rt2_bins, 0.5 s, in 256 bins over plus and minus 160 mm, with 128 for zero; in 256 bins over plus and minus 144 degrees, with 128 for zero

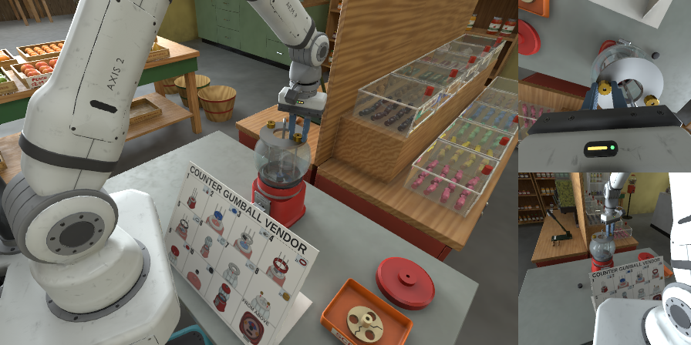R 565 185 329, 0 0 -100, -70 71 0, 24. Base. Camera 191 -361 722, 34 70 -63, 91 -42 2

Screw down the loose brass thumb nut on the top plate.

0 128 128 128 128 128 120 166 128 128 128
